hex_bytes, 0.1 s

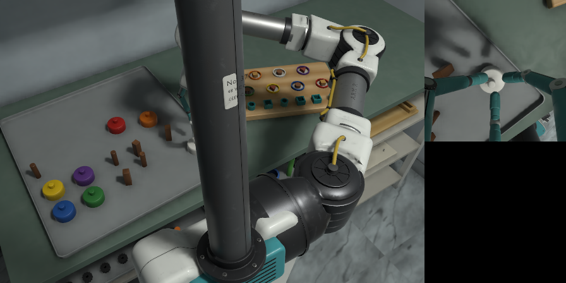R -37 759 746, 0 100 1, 76 0 -65, 24, tips 0 -19 200, 16 9 199, -17 9 200. Base. Camera 836, 0 74 67, 100 0 0

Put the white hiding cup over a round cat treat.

7EB800816800800800DCF800800800800800800800800800800800800
